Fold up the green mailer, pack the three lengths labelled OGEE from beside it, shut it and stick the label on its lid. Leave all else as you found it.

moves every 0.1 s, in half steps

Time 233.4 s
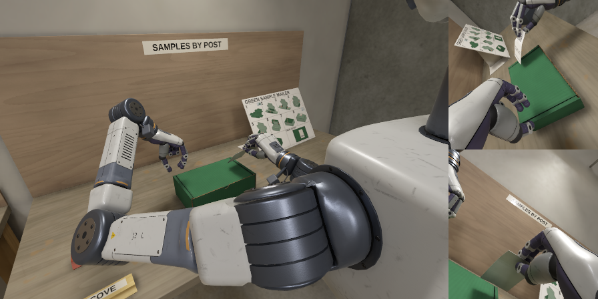C525 R519583425446544572474410536000t516543623i522552625m505553625r488548620l472550609e630613389 L460588410500600500419500442024t515473625i524433625m506434625r490460566l479461560e445581330

R382498466502510500500
R388500467502510500500
R404500472500510500500e395488481
R431500480e426476499
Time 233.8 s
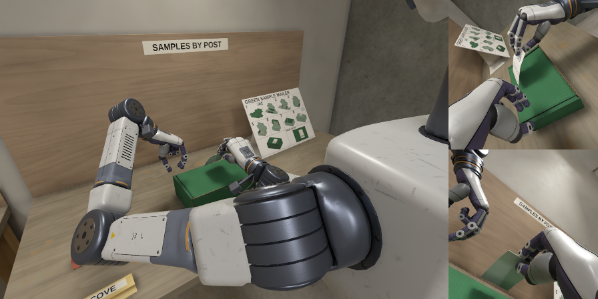C525 R498583420451544575476410537000t516543623i522552625m505553625r488548620l472550609e605613385 L460588410500600500419500442024t515473625i524433625m506434625r490460566l479461560e445581330

R463498490e462478508
Re488488507
R500500500500500500500
hold
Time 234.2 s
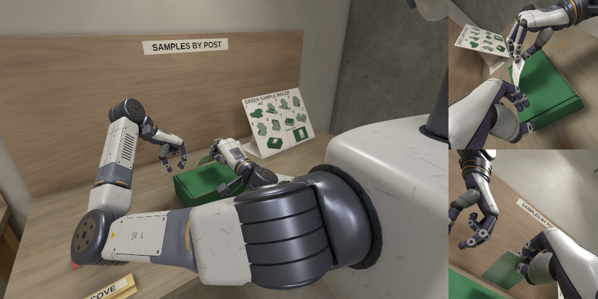C525 R493582419452544576477410537000t516543623i522552625m505553625r488548620l472550609e600610386 L460588410500600500419500442024t515473625i524433625m506434625r490460566l479461560e445581330

hold
R500518500e507498508
R502540500e513494513
R506552498e517498511
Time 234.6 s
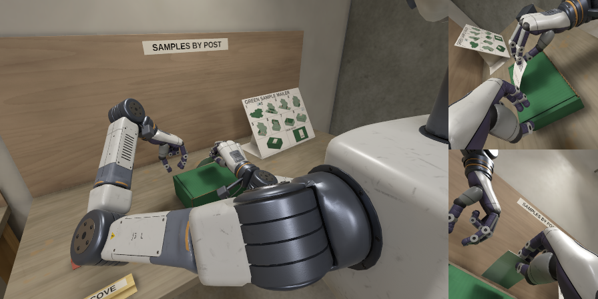C525 R493586418452544576477410537000t516543623i522552625m505553625r488548620l472550609e601610387 L460588410500600500419500442024t515473625i524433625m506434625r490460566l479461560e445581330

R509548489t502515494e516508499
R511544483e515516489 L513500511498500502500
R513542479e515518485 L530502526496500504500
R513544479e517518485 L555504547493500510500
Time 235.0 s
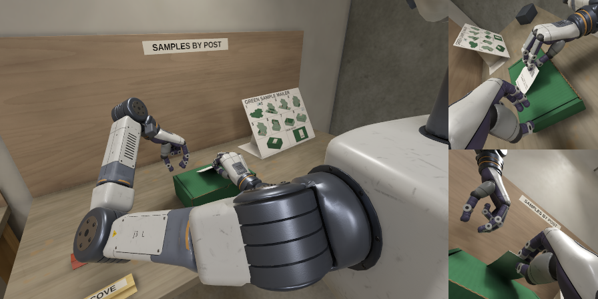C525 R495594415452544576477410537000t516542623i522552625m505553625r488548620l472550609e605612386 L462588412499600499419498442024t515473625i524433625m506434625r490460566l479461560e446581332

R513546483 L572506561491500513500
R509536489 L585510573489500517500
R506518496 L585514573489498517500
L568538558491498513500
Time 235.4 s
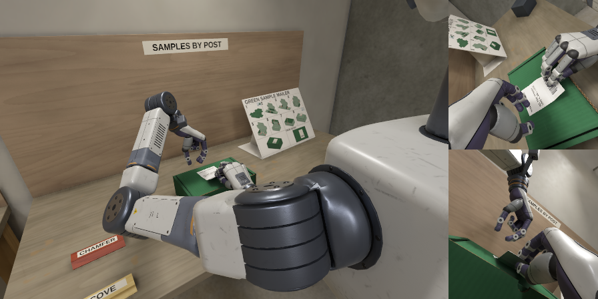C525 R496601413452544576477410537000t516542623i522552625m505553625r488549621l472550609e607614384 L477590424489599492420486442024t515473625i524433625m506434625r490460566l479461560e453579347

L540568535
L515580515498500502500
L502564504
L502534500
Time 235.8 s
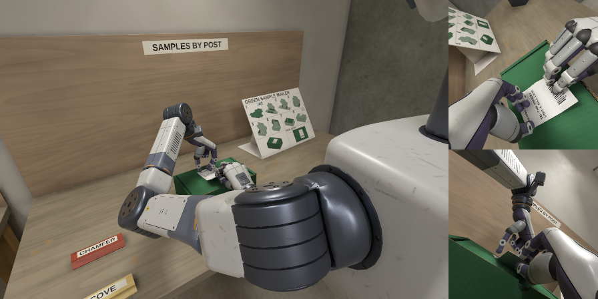C525 R497601413452544576477410537000t516542623i522552625m505553625r488549621l472550609e607614384 L482602428486599490420483442023t515473625i523435625m506434625r490460566l479461560e457583349

L500520498
hold
Li501496502
Rt503515494i497486493 Li501495502m501496502
